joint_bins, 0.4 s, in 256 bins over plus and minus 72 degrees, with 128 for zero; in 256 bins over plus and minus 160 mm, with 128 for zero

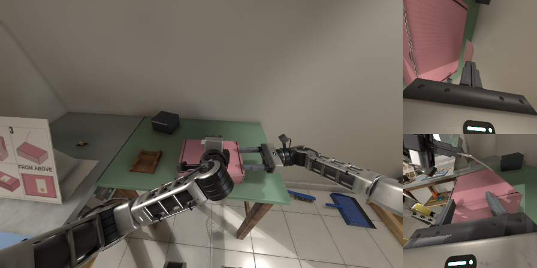R joints 51 45 -78 65 -16 69 -115, 471 -141 82, -1 99 -13, 100 1 0, 70. L joints 30 6 -63 117 -28 -94 148, 456 -9 168, 90 1 -43, 43 1 90, 0. Torso joints 374. Base. Head 4 41. Camera 123 6 505, 75 5 -66, 7 -100 0

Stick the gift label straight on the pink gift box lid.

128 128 128 128 128 128 128 163 126 129 127 127 127 130 130 0 128 128 128 128 128 128
